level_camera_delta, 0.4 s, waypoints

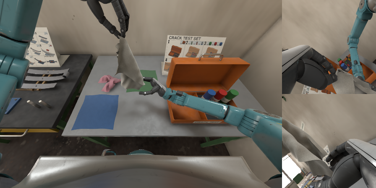R -6 371 309, -95 -8 -30, -28 -18 94, 50, tips 15 15 124, 21 79 125, 4 79 125. L -66 127 325, 34 94 -3, -94 34 8, 0, tips 18 -43 123, 22 -57 125, 4 -53 124. Base. Head 0 54. Camera 1399, 0 81 58, 100 0 0

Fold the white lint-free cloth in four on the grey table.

R500500500500500500488t500506500i500495500m500494500 L500500500500500500501t500480491i498517493m500506497
